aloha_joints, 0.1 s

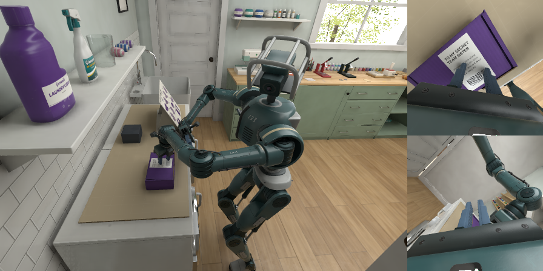R joints 78 54 -112 100 15 57 -16, 390 -76 1009, -14 99 7, 40 -1 91, 14. L joints 86 12 -94 77 83 -73 17, 528 -26 941, 15 -16 -98, -76 -65 -1, 40. Torso joints 418. Base. Camera 415 836 1671, -9 -83 -55, -100 8 4
[1.506, 0.204, -1.639, 1.349, 1.454, -1.266, 0.294, 0.37, 1.365, 0.946, -1.954, 1.743, 0.254, 0.986, -0.283, 0.13, 0.418, 0.000, 0.000, 0.000]

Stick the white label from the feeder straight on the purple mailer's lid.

[1.514, 0.198, -1.629, 1.327, 1.480, -1.293, 0.274, 0.36, 1.365, 0.945, -1.954, 1.741, 0.255, 0.987, -0.282, 0.13, 0.418, 0.000, 0.000, 0.000]
